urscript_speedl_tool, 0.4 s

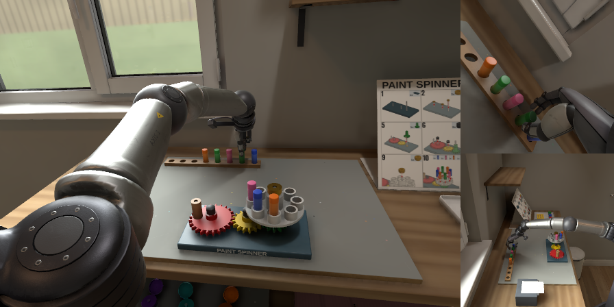R 14 368 800, 0 100 0, 8 0 100, 25, tips 13 20 105, 20 58 106, 5 58 105, -8 34 55. Base. Camera 435, -3 43 90, 100 6 0

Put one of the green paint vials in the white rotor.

speedl(in_tool([-0.001, -0.002, 0.002, 0.00, 0.00, 0.00]), a=5)
rq_move(204)
set_thumb([0.000, 0.012, 0.000])
set_index([0.000, -0.015, 0.000])
set_middle([0.000, -0.011, 0.000])
set_ring([0.000, 0.000, 0.000])
set_base([0.000, 0.000, 0.000])
